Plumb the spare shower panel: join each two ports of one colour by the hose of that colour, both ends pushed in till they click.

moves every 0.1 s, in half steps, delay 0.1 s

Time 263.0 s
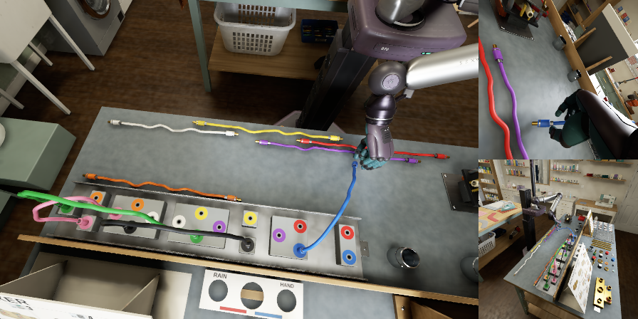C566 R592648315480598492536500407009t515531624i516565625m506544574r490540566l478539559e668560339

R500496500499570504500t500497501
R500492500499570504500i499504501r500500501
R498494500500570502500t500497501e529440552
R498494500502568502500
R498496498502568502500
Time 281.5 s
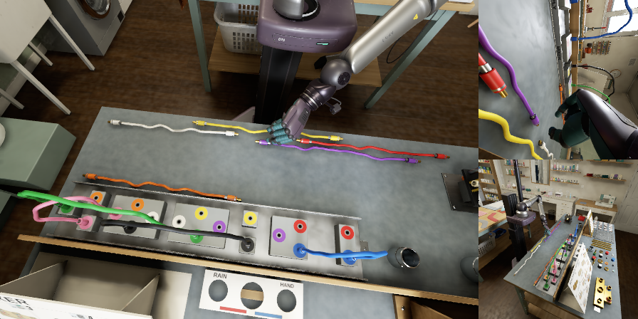C566 R526647336426567510487500401011t515528624i515565626m506543575r490540566l478539560e628568403

hold
Re498484491
hold
Re496482489
hold
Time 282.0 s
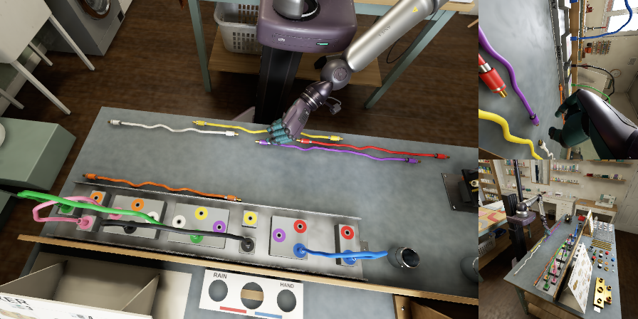C566 R526647336426567510487500401011t515528624i515565626m506543575r490540566l478539560e628565401

Re496486491
Re496486491
hold
Re496484491
Re494482488
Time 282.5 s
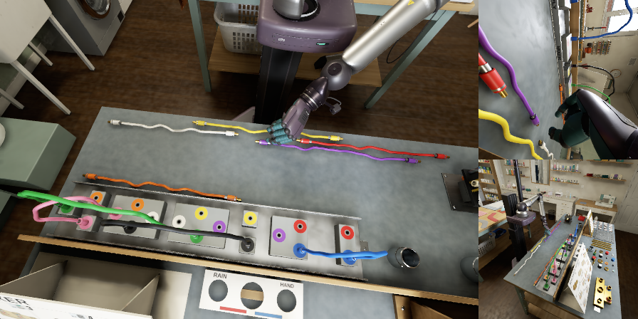C566 R526647336426567510487500401011t515528624i515565626m506543575r490540566l478539560e627562398

R497506503498500500500
R493522505496500501500e503520495
R490540508492500500500
R490556508489500502500
R492560508489500502500
